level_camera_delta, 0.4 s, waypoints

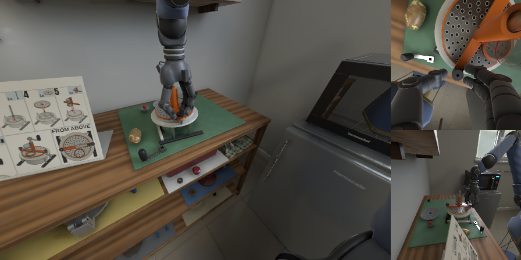R -62 243 435, -1 100 0, 67 0 75, 35, tips 0 -29 176, 15 28 178, -15 28 178. Base. Camera 387, 0 61 80, 100 0 0

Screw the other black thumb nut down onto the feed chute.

R501502500500448500491t500507499i500495499m500495499 B500500500
